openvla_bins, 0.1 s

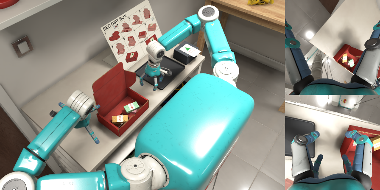R 47 -69 1235, -7 65 76, -95 18 -24, 86, tips 0 -50 123, 49 0 123, 0 50 123, -49 0 123. L -254 117 924, -27 42 87, -72 -69 11, 126, tips 0 105 99, 104 0 100, 0 -104 100, -104 0 100. Base. Camera 1901, -2 -64 -76

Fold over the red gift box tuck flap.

126 125 129 129 115 120 174 128 128 128 128 128 128 128 128 128 128 128 128 128 128 128 128 128 128 255 128 128 128 128 128 128 128 128 128 128 128 128 128 128 128
